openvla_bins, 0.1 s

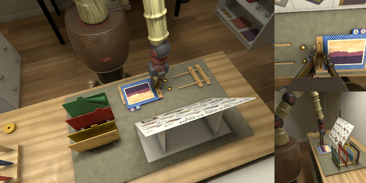R 104 -33 939, 4 52 85, -95 29 -13, 21. Base. Camera 831, -4 -52 -85

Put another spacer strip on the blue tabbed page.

128 128 128 128 128 128 59 128 128 128
